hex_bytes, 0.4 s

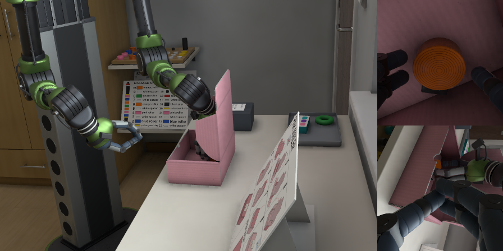R -200 525 1281, 76 40 52, 29 -91 28, 0, tips 0 -4 144, 12 4 147, -12 5 146. L 35 633 1379, 4 100 -5, 77 0 64, 64, tips 0 41 145, 12 -41 147, -12 -40 147. Base. Camera 1390, -3 36 93, 100 8 0

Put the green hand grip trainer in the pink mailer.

800800800800800800FFF8008008008008008008008008007E97FF6838008008007BE800800800800800800800800800800800800
